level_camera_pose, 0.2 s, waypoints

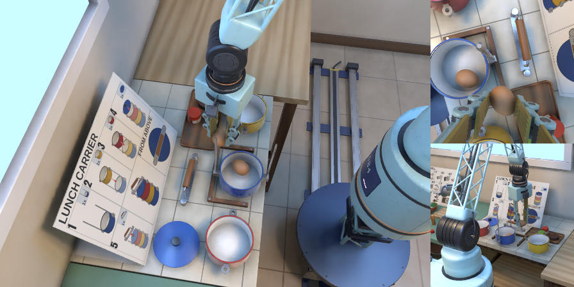R 24 879 551, -2 100 1, -86 -2 52, 45. Camera 1836, 1 86 51, 100 -1 0
R506720388498600501414498552045

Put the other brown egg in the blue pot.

R516720379500600500407499537039
